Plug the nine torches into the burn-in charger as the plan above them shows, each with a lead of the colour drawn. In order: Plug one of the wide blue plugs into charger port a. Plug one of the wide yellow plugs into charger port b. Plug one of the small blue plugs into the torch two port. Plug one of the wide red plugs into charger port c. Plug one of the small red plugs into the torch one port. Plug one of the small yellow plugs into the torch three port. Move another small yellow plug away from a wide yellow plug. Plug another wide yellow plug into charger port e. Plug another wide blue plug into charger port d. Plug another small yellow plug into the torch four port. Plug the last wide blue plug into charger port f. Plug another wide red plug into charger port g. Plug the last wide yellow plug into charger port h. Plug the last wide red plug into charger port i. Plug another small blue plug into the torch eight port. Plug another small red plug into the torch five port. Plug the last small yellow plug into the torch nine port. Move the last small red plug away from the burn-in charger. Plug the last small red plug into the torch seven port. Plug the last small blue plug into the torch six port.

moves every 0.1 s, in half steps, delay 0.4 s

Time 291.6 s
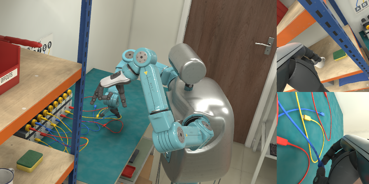C528 R512778705552583520463501593002t518535606i519558608m506545562e520701728 L496668543500600500600500507072t515512623i516395624m506456574e550675509

R472466495500480500500
R468462494502468501500
R466460493502458501500
R464462494501448503500e504462495
R464466494501442503500i502491494
R464470492502438501500t501511494i502489493
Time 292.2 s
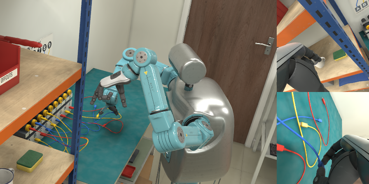C528 R508774704551583523458501591002t518535606i519558608m506545562e520698728 L496668543500600500600500507072t515512623i516395624m506456574e550675509

R464474494502436501500t501513493i502487492
R464478494499434502500t502515492i502485491
R465480495499434502500t502517490i502484489
R467484496499434502500t502519489i502482488
R467486496499434502500t503519489e550520559
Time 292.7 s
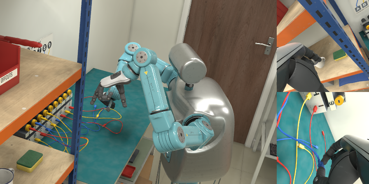C528 R498764703535583544423499564002t518535606i519558608m506545562e521689728 L496668543500600500600500507072t515512623i516395624m506456574e550675509

R467490497499434502500t503520488i503481487e562546570 Le497504501
R464492499499434502500e571560569
R463492500499436504500e576550563
R462496502499436504500e574532551
R459500501497434501500
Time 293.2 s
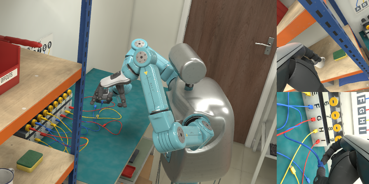C528 R487758702499583556400498502001t517535606i519558608m506545562e531688739 L496668543500600500600500507072t515512623i516395624m506456574e550675509

R456500502497434501500
R454502501497434501500
R452502502497436501500
R451502504496446500500e502502501
R453502505496456500500e487500495
